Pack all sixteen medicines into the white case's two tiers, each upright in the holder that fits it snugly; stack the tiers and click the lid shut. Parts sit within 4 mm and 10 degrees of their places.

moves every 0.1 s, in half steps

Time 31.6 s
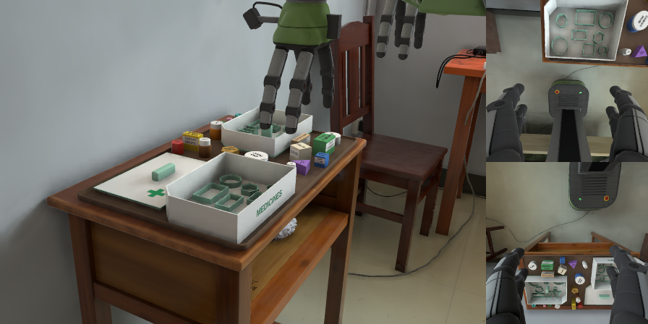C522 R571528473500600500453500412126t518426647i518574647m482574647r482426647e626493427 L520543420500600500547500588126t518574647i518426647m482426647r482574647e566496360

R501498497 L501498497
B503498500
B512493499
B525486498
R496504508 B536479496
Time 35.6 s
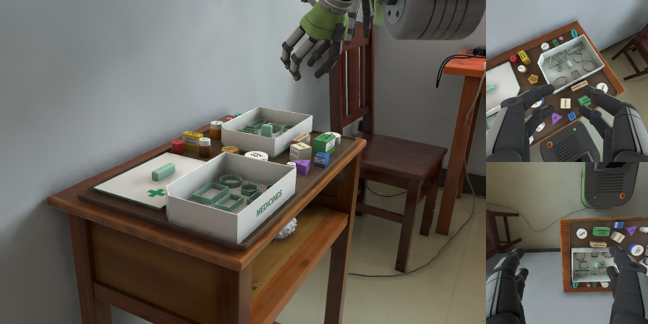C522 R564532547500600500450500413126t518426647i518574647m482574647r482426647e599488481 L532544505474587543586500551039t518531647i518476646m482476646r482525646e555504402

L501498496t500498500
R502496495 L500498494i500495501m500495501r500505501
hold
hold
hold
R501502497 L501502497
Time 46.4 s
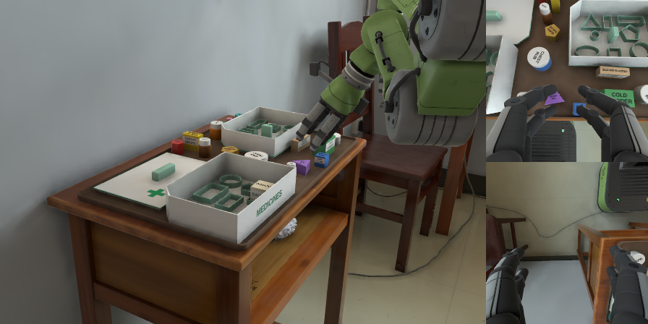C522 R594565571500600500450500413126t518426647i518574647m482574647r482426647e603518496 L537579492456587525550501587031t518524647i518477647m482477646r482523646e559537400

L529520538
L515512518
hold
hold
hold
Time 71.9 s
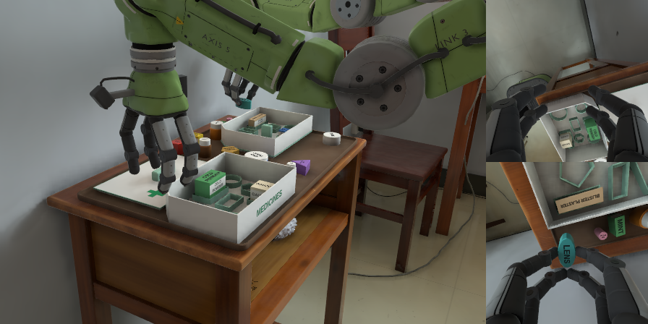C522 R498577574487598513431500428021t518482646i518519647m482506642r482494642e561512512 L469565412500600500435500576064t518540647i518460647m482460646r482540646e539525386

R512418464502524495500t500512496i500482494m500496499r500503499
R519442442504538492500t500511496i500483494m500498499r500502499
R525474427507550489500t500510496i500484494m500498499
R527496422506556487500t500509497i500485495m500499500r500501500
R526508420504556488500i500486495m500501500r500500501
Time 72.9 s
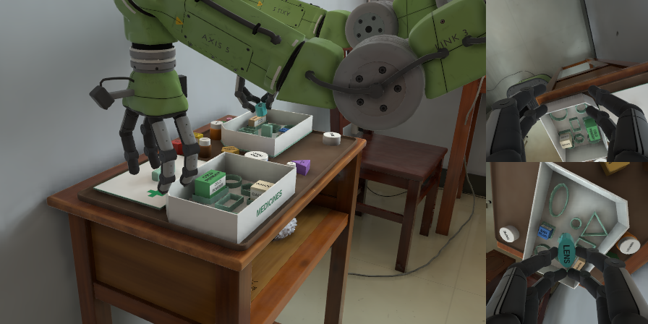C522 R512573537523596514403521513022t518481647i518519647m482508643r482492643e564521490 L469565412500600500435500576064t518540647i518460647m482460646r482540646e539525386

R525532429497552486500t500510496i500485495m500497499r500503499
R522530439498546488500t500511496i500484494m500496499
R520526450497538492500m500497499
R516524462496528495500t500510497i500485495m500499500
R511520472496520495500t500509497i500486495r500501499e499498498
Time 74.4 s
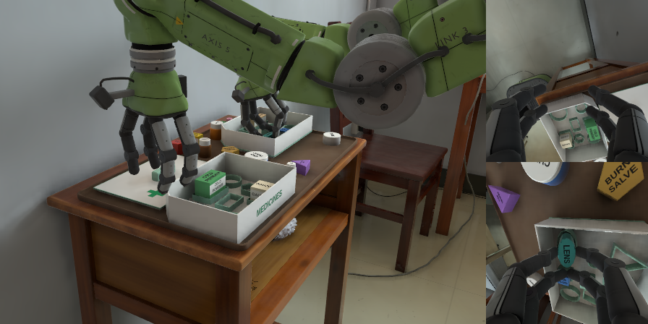C522 R517586522535594500417531547022t518481647i518519647m482507643r482493643e564525487 L469565412500600500435500576064t518540647i518460647m482460646r482540646e539525386

Rt500499500i500501500m500499500r500499500
Rt500499500i500501500m500501500r500499500
R502498499500502500500t500499500i500502500m500502500r500498500
Rt500498500i500502500m500503500r500497500
Rt500497500i500503500m500504501r500496500
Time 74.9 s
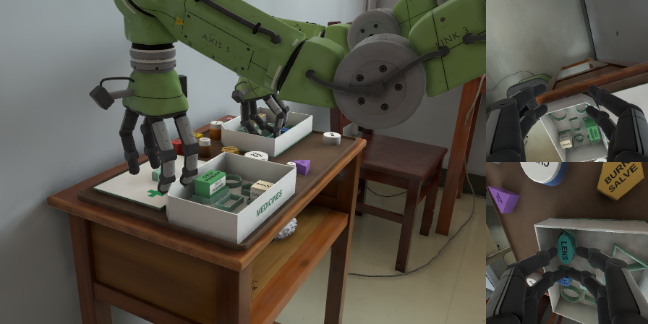C522 R517586522535594500418531548028t518478647i518522647m482509643r482490643e564525487 L469565412500600500435500576064t518540647i518460647m482460646r482540646e539525386

Ri500502500m500506501r500494501
Rt500500499i500500499m500509502r500492502
Rt500501500m500509503r500492503
Rm500507502r500493502
Rm500505501
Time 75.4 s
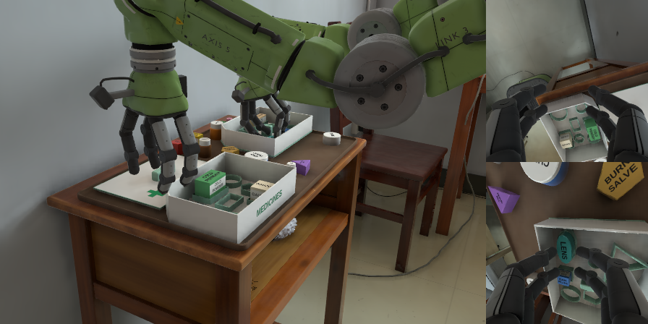C522 R517586522535594500418531548029t518478647i518522646m482519646r482480646e564525487 L469565412500600500435500576064t518540647i518460647m482460646r482540646e539525386

Rm500503501
hold
hold
R501484497
R501466491497498503500t500497500i500503501m500503500r500497501
R496454472491492512500t500492500i500508501m500508500r500491501
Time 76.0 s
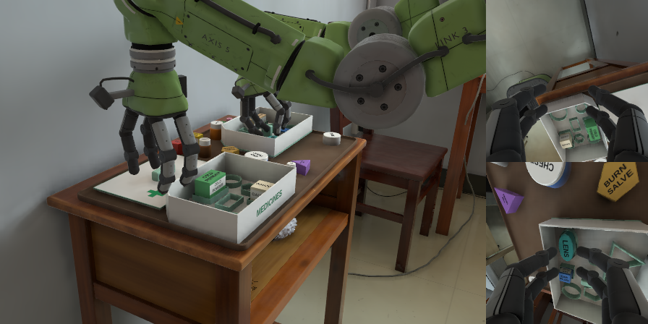C522 R517582521534594499417530547030t518477647i518523646m482523647r482478646e565523486 L469565412500600500435500576064t518540647i518460647m482460646r482540646e539525386

R489452451489488521500t500487500i500513500m500513500r500486500
R483460425484484531500t500489500i500512500m500512500r500488500
R478476410478480538500
R479502412480478537500
R480526422483480534500
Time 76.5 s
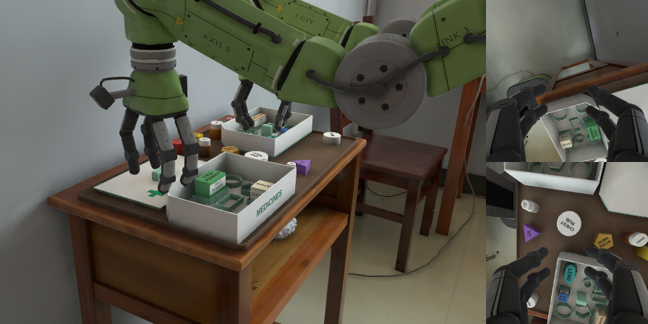C522 R512574504510599490406513531056t518464647i518536647m482536647r482464647e576529479 L469565411500600500435500576064t518540647i518460647m482460646r482540646e539525386

R487542447487488524500
R492544473494494513500
R498528490
R501510497499500503500
hold
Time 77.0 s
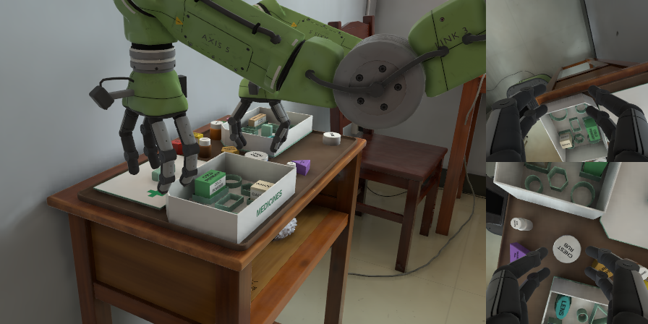C522 R509583494496598483403500523057t518464647i518537647m482537647r482464647e581537476 L469565412500600500435500576064t518540647i518460647m482460646r482540646e539525386

hold
R503510501
R503522501
R500522500
R500518500
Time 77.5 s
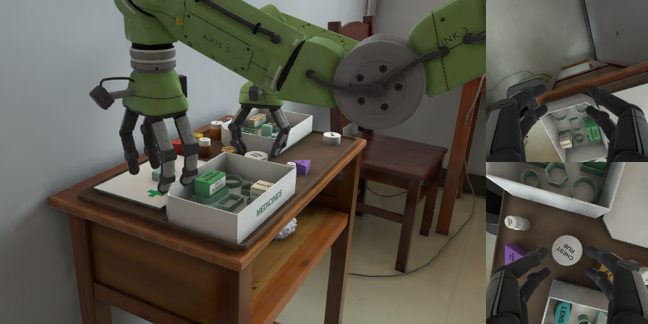C522 R509587494496598483403500523057t518464647i518537647m482537647r482464647e582538476 L469565412500600500435500576064t518540647i518460647m482460646r482540646e539525386

R502512499
R504508499t500503500i500497500m500497500r500503500
Rt500506500i500495500m500495500r500505500
Ri500495500m500495500r500505500
Rt500505500i500495500m500495500r500505500
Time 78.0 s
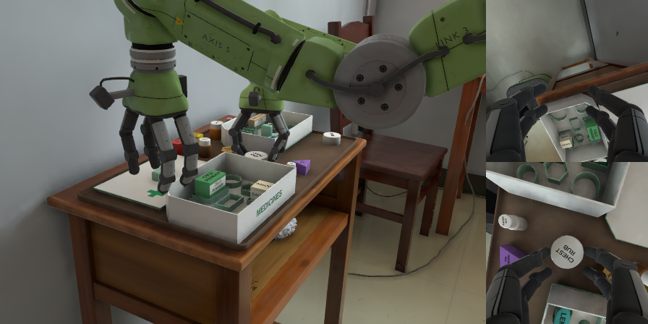C522 R509589494496598483403500523049t518468647i518533647m482533647r482467647e582538475 L469565411500600500435500576064t518540647i518460647m482460646r482540646e539525386

Rt500503499i500496499r500503499
Rt500508498i500488498m500490498r500510498
Rt500513496i500481495m500483495r500517495
Rt500515496i500479494m500483495r500517495
R502496499t500516496i500478494m500488497r500512497
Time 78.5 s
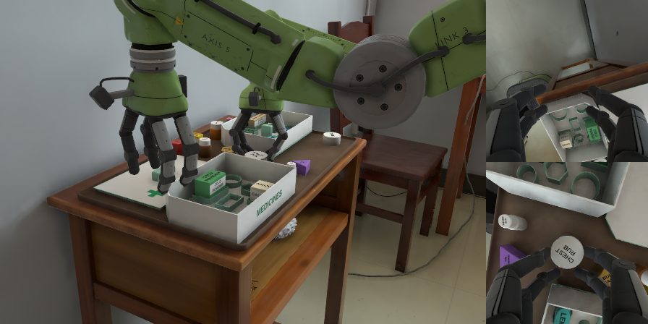C522 R509589494496598483403500523044t518471646i518531647m482517643r482484643e582538475 L469565412500600500435500576064t518540647i518460647m482460646r482540646e539525386

R502484499t500512497i500483496m500499500r500501500
R502470499t500509498i500487497m500506502r500494502
R501452497t500507499i500490498m500509503r500491503
R498438490498498501500t500506499i500492499m500509503r500491503
R491434465497492499500t500505499i500493499m500507502r500493502
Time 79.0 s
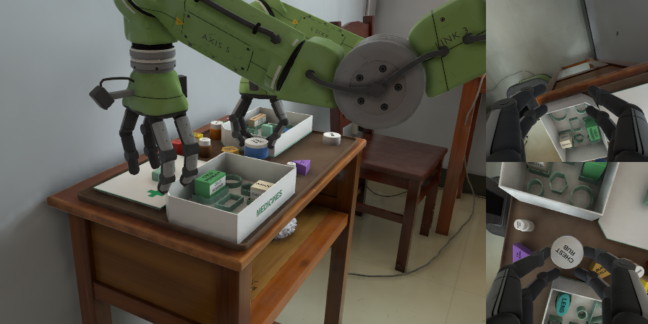C522 R508579493496598483403499522045t518470647i518531647m482521645r482480645e581536476 L469565412500600500435500576064t518540647i518460647m482460646r482540646e539525386

R485440435496484499500i500494499m500506501r500495501
R478454410494480500500t500504500i500495499r500496501e479472482 Le498502501
R475472396493476498500
R473486391493474498500t500506499i500492499m500499500r500501500
R472498389491476499500
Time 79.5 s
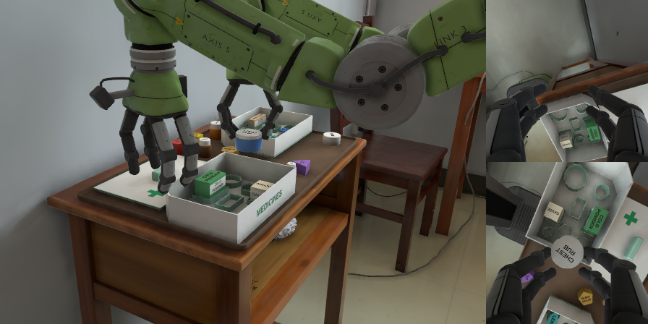C522 R502569469501598478400501503046t518470647i518532647m482526646r482474646e575530471 L469565411500600500435500576064t518540647i518460647m482460646r482540646e539525386

R475506390491476499500t500505499i500493499m500499500r500501500
R476514392493476498500t500504499i500494499m500501500r500499500
R475522396493476498500m500502500r500498500
R476530404493478498500t500503499i500495499
R480536422494482500500m500502500r500498500
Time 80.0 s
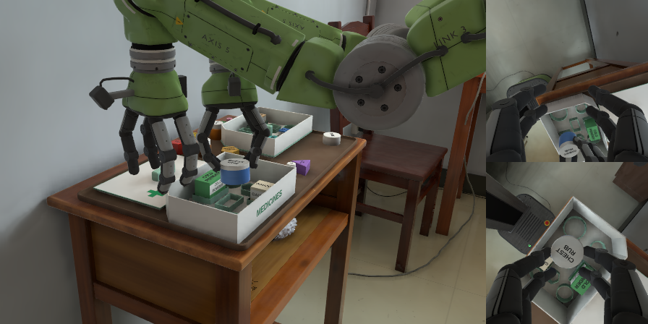C522 R495574440509596473402504480046t518470647i518532647m482527646r482474646e565530462 L469565411500600500435500576064t518540647i518460647m482460646r482540646e539525386

R487538441494488500500t500505499i500493499m500499500r500501500
R493536464496492499500t500508498i500489498m500495499r500505499
R496532482t500511498i500485497m500491498r500509498
R500520494t500510498i500486497
R502506499499500503500t500507499i500489498m500499500r500501500
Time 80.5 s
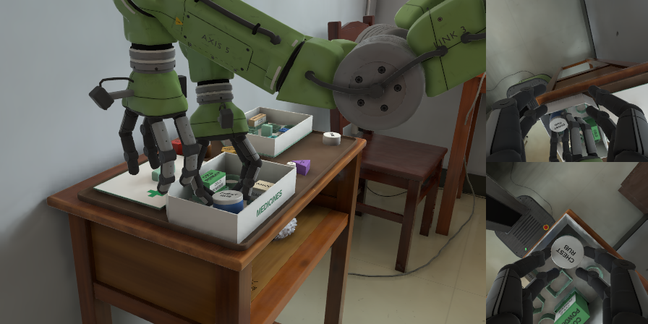C522 R493583430512595472404504474045t518471647i518532647m482520644r482481644e562530459 L469565411500600500435500576064t518540647i518460647m482460646r482540646e539525386

Rt500506499i500491498m500504501r500496501
Rt500505499i500492499m500506502r500494502
Rt500504499i500494499m500505501r500495501
Rm500504501r500496501
Rt500503499i500495499
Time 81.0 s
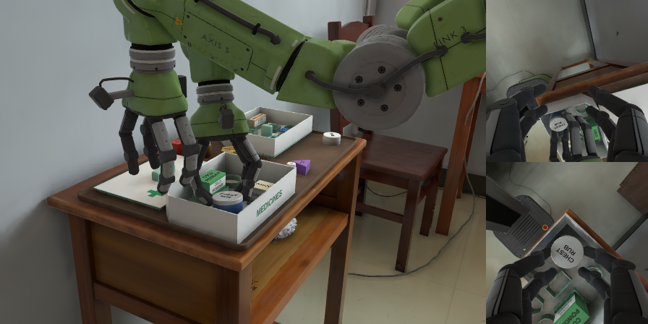C522 R493583430511595471404503473046t518470647i518532647m482526646r482475646e562530459 L469565411500600500435500576064t518540647i518460647m482460646r482540646e539525386

R503498503m500502500r500498500
Rm500502500r500498500
Rt500505499i500493499m500499500r500501500
Rt500508499i500489498m500494499r500506499
Rt500510498i500486497m500491498r500509498
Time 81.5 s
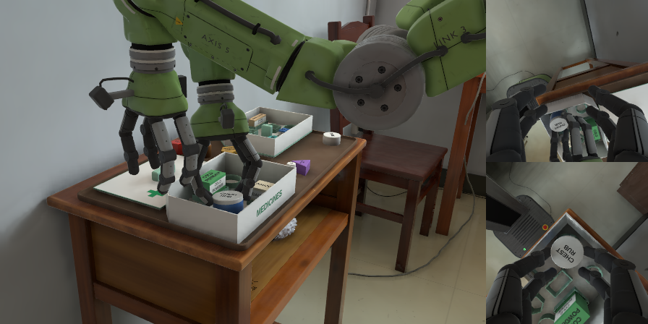C522 R493583431511595471404503473045t518471647i518532647m482524646r482476646e562530459 L469565411500600500435500576064t518540647i518460647m482460646r482540646e539525386

R503502501t500509498i500487497m500494498r500506498
R503506501498500501500t500506499i500490498m500501500r500500499
R503510501t500505499i500492498m500504501r500496501
R504514501t500504499i500493499m500505502r500495502
R503514501i500494499m500504501r500495501
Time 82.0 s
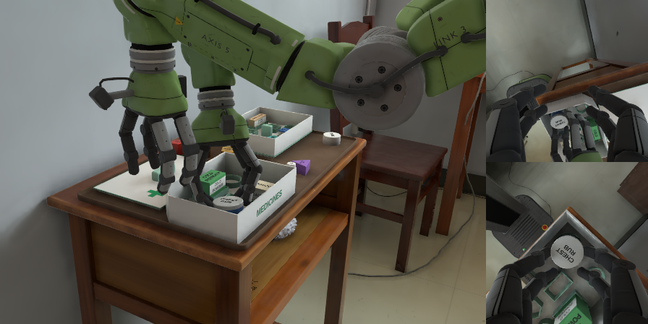C522 R493585431511595471404503473046t518470647i518532647m482524645r482477645e563531459 L469565411500600500435500576064t518540647i518460647m482460646r482540646e539525386

R502512499t500504499i500495499m500503501r500496501
R502508499t500502500i500497500m500501500r500499500
Rt500501500i500499500m500498500r500502500
Rt500499500i500501500m500499499r500502499
Rt500498500i500501500m500500499r500500499
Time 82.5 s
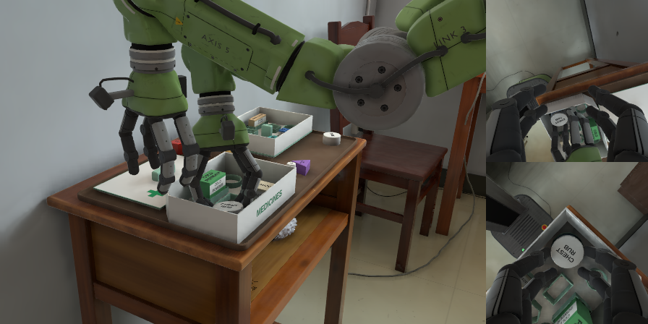C522 R493588431511595471404503473049t518469647i518533647m482525646r482476645e563531459 L469565411500600500435500576064t518540647i518460647m482460646r482540646e539525386

Rt500498500i500502500m500502500r500498500
Rt500497500i500503500m500504501r500497501
Rt500495500i500505500m500509501r500491501
Ri500503500m500509501r500491501
Rt500498499i500500499r500492500
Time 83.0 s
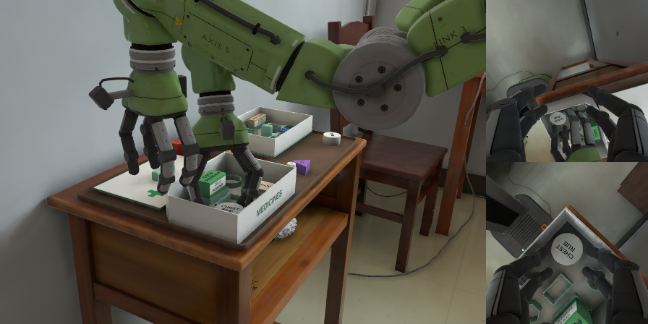C522 R493587431511595471404503473058t518464647i518537647m482534647r482467646e563531459 L469565411500600500435500576064t518540647i518460647m482460646r482540646e539525386

Rr500496500
hold
Rm500501500
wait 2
R501484508 L496498489
R500468517501498502500t500503500i500497500m500497500r500502500 L489498474
R496460536503496503500t500508500i500492500m500491500r500508500 L479498461
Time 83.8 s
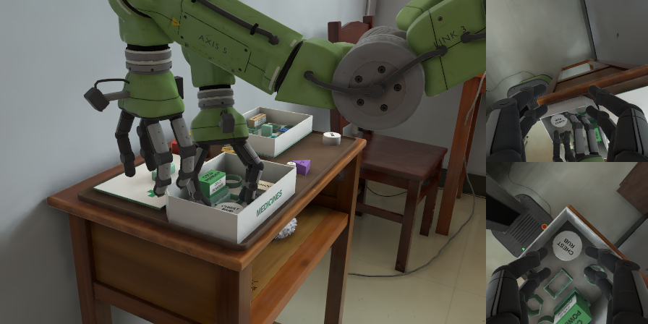C522 R493584432511595471404502473055t518464646i518535646m482535647r482465646e563530460 L468565409500600500435500576064t518540647i518460647m482460646r482540646e538525386

R493460558508494504500t500505500i500496500m500496500r500504500 L474498452
R489460581508490505500t500504499i500493499m500493498r500507499 L472498446
R488462600511488507500t500502500i500498500m500497500r500502500 L473500448
R485468612514488508500t500504500i500496500m500496500r500504500 L484498468
R484476619514486508500i500496501m500497501r500504501
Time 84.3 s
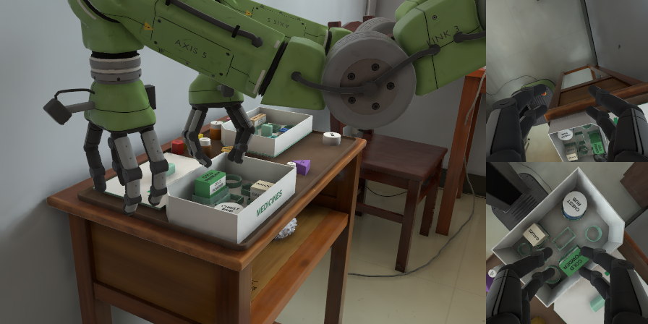C522 R489574455507598480406499465041t518472646i518528646m482527646r482472646e561527466 L461566396501600501435500576064t518540647i518460647m482460646r482540646e534524384

R483484623515486507500t500501500i500499500m500499500r500501500
R485488623515486507500t500505499i500492498m500492498r500508498
R484496621515486507500t500501500i500499500m500499500r500501500
R483504617515486507500t500502499i500496499m500496499r500504499
R484514604513488506500t500500501i500502501m500503501r500498501
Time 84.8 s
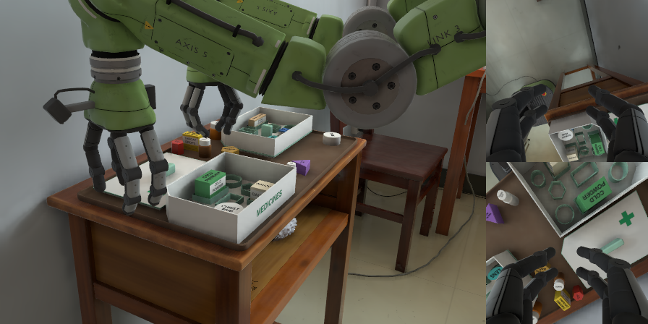C522 R484573489502600493412499452032t518475646i518523646m482522646r482477646e557523476 L461565396500600500435500576064t518540647i518460647m482460646r482540646e534524384

R489524587512490504500t500500501
R494532560510492503500
R496534536 L502498499
R499524515503498503500
hold
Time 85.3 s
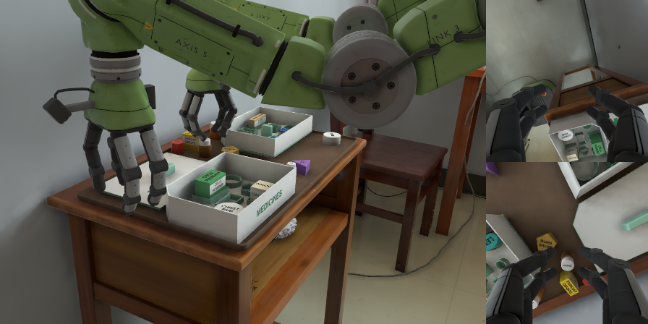C522 R481580504500600499415500447033t518475647i518524646m482524647r482476646e555523481 L461565396500600500435500576064t518540647i518460647m482460646r482540646e534524384

hold
hold
hold
hold
R502510499
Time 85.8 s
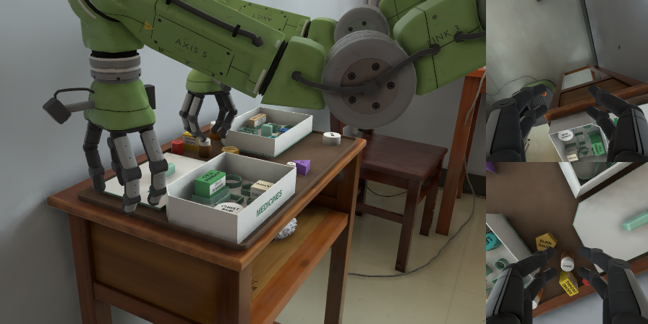C522 R481581503500600500415500447033t518475647i518524646m482524647r482476646e556523481 L461565396500600500435500576064t518540647i518460647m482460646r482540646e534524384

R502520499500502500500
R502522499
R504518499
R504512501
R502508499t500503500i500498500m500497500r500502500
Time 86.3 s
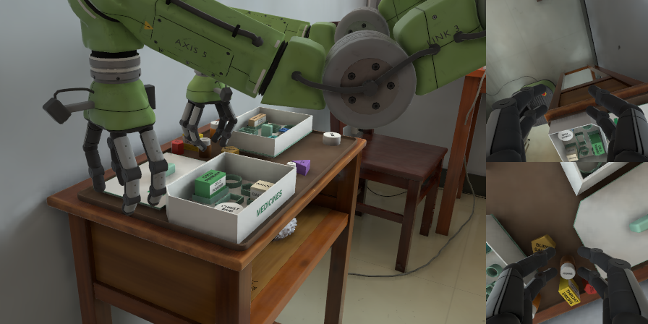C522 R482586503500600500415500448033t518476647i518524646m482524647r482476646e556524481 L461565396500600500435500576064t518540647i518460647m482460646r482540646e534524384

Rt500505500i500495500m500495500r500505500
Rt500505500m500495500
R503498501t500505500i500495500m500495500r500505500
Rt500502499i500498499m500497499r500502499
Rt500506498i500492497m500491497r500508497
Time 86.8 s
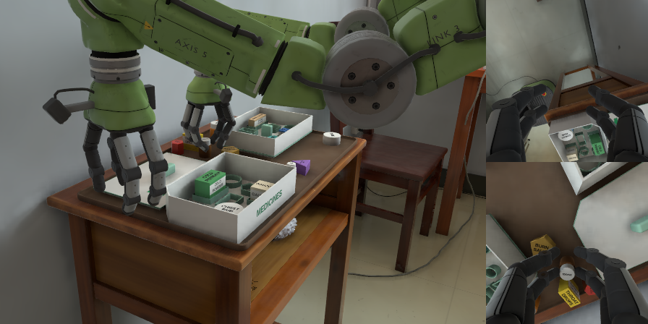C522 R481586503500600500415500448020t518483646i518518646m482519646r482481646e556524481 L461565396500600500435500576064t518540647i518460647m482460646r482540646e534524384

R502496499t500510496i500485494m500485494r500515494
R502482493500496500500t500512495i500483493m500481492r500519492
R503466484500492500500t500508497i500488496r500519493
R505456466500484500500t500503499i500495498m500483493r500517493
R504448445500476500500t500491504i500512505m500500501r500500501
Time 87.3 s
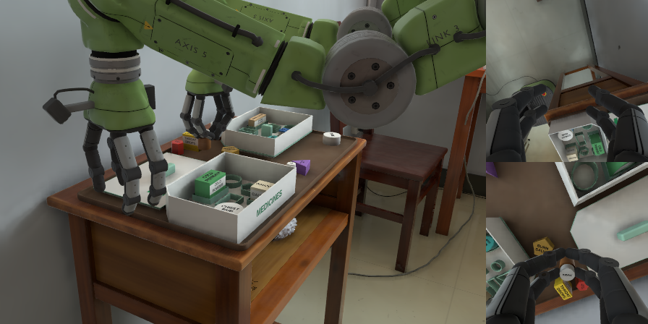C522 R482579498500600500420500440000t518492643i518505641m482517646r482483645e556524479 L461565396500600500435500576064t518540647i518460647m482460646r482540646e534524384

R504446418500466500500i500512506r500500502
R504448399499456498500m500499501
R505456385499450498500i500504502r500503501
R504464377500448500500m500497500
R505474375500446500500r500504499
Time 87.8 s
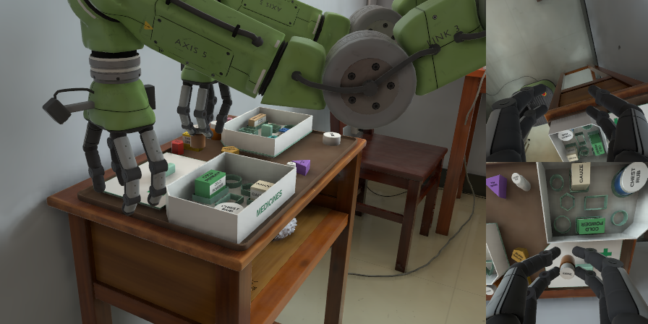C522 R482567468499600501453500412017t518483646i518516647m482519647r482481648e558522468 L461565396500600500435500576064t518540647i518460647m482460646r482540646e534524384

R505486375499444498500m500496499
R504504377497446499500r500504498
R505520385498450501500
R505540409498460501500m500495499r500504498
R505554437498472501500
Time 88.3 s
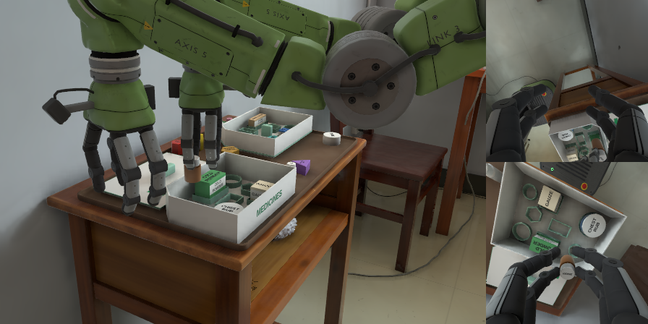C522 R483572439500600500496500400017t518483646i518516647m482519648r482482647e557522455 L461565396500600500435500576064t518540647i518460647m482460646r482540646e534524384

R504552464498484501500m500494498r500504498
R503544486
R501526497r500505498
Rm500494498
hold
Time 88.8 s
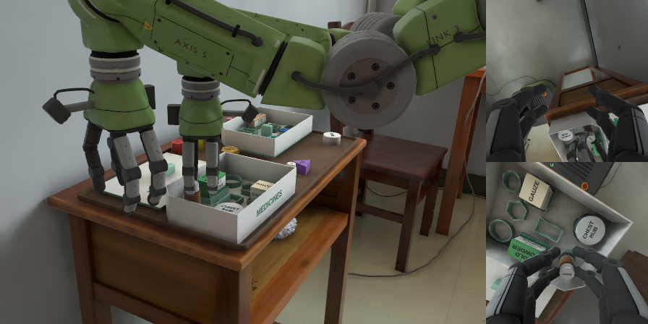C522 R483580435500600500500500400017t518483646i518516647m482518647r482482647e558524453 L461565396500600500435500576064t518540647i518460647m482460646r482540646e534524384

Rr500506498
hold
R503502501m500494497
R501506502498498501500r500507498
R501510502m500493497
R503512501
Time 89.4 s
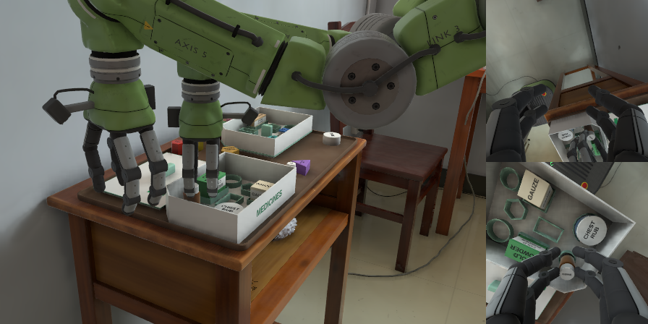C522 R483582435500600499501499400017t518483646i518516647m482518646r482482647e558525454 L461565396500600500435500576064t518540647i518460647m482460646r482540646e534524384

R503512501m500493498
R503512501t500497500i500504500m500496498r500504498
Rt500494500i500507499m500500498r500501498
Rm500501498r500500498
Ri500503500m500501499r500499499
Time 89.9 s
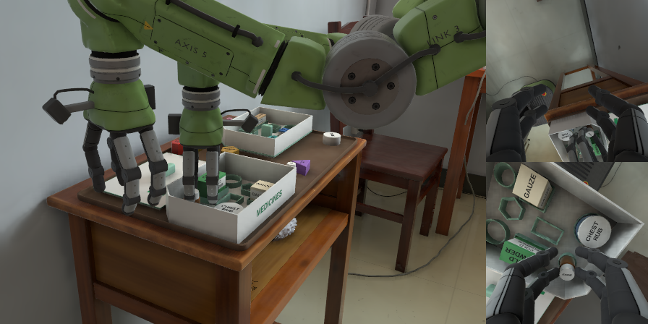C522 R483585436500600499501499400027t518478646i518521646m482519645r482481645e558525454 L461565396500600500435500576064t518540647i518460647m482460646r482540646e534524384

Rm500501500
Rm500502500r500499500
Rm500503501r500497501
hold
Rm500502501
R503496501m500501501
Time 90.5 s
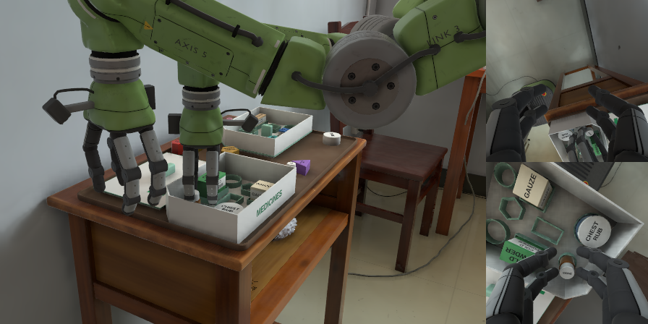C522 R483584436500600499501499400029t518477646i518522647m482522646r482478646e558525454 L461565396500600500435500576064t518540647i518460647m482460646r482540646e534524384

R503484501
R502468506500502500500
R498456524501504502500
R494452547501508502500
R489458576503512503500
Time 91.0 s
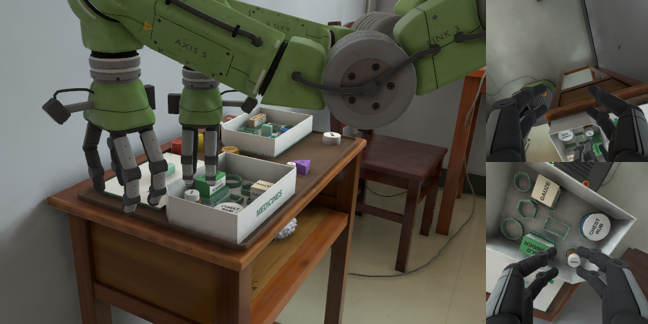C522 R482577439499600499499499400029t518477646i518522647m482523647r482478646e558524456 L461565396500600500435500576064t518540647i518460647m482460646r482540646e534524384

R485470599504516505500
R483484612502518506500
R480492620502520506500
R480498620505520507500
R481502622505520507500
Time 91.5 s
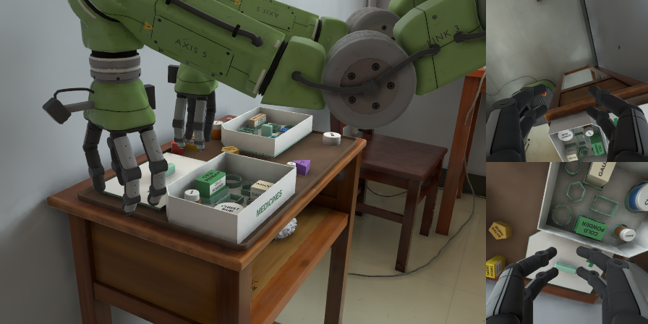C522 R476572471494600502481501402029t518477646i518522647m482523647r482478646e556523467 L461565396500600500435500576064t518540647i518460647m482460646r482540646e534524384

R482508619503520508500
R482512619503520509500
R482516619503520509500
R482516615503518508500
R484518604503516508500
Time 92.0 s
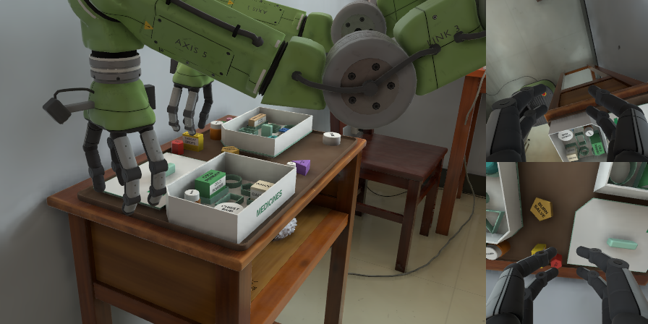C522 R471576504488599506463501407029t518477646i518522647m482523647r482478646e552520480 L461565396500600500435500576064t518540647i518460647m482460646r482540646e534524384

R487518588503514508500
R490518567502512506500
R494514547501508504500
R498508524501504504500
hold
